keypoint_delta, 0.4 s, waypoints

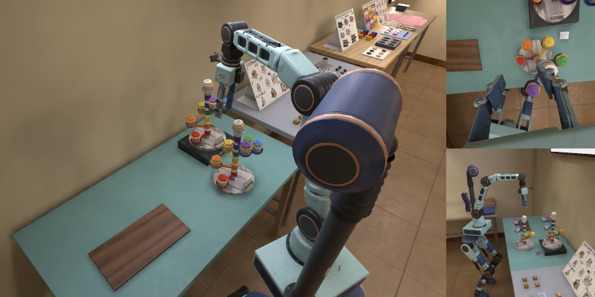R 27 561 902, -8 100 4, 52 0 85, 66. Base. Camera 996, 3 64 76, 100 -4 0

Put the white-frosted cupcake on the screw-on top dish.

done
